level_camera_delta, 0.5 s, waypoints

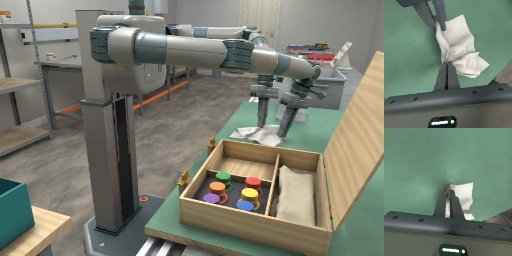R 363 416 1075, -26 97 1, -80 -21 -57, 10. L 300 413 1162, -7 96 -26, -83 -20 -52, 3. Base. Camera 447, 0 35 94, 100 -1 0

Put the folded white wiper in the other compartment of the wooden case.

R518497543500491500497 L511497538500491500498 B500500500
